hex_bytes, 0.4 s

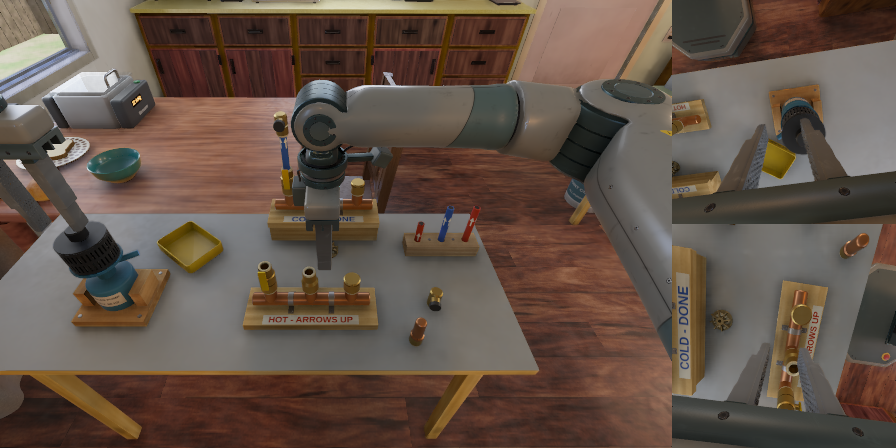R -19 445 397, 0 100 0, 0 0 -100, 38. L -408 331 358, 0 100 0, -100 0 0, 45. Base. Head 0 43. Camera 589, 0 69 73, 100 0 0

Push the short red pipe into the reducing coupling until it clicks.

BC857487D800800800B3D7FD7FC800800800800A58800800800800800
